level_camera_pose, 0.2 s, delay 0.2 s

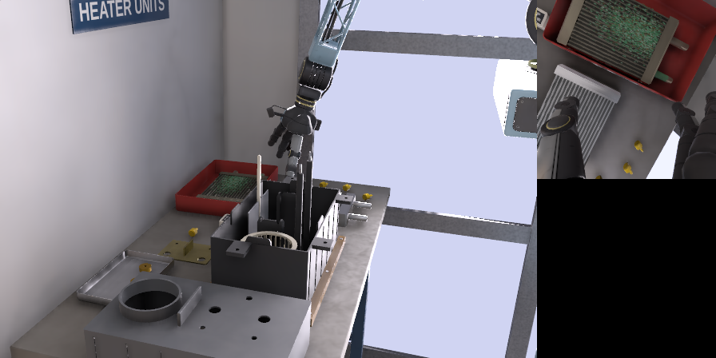R 58 545 1596, -28 96 0, -13 -3 99, 152, tips 0 -93 176, 30 124 157, 0 90 178, -30 125 157. Base. Camera 651, 1 35 94, 100 -2 0
R515636649472596500487497599152t500500500i500500500m500500500r500500500 B500500500

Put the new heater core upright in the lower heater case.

R523637640467594507514498599152
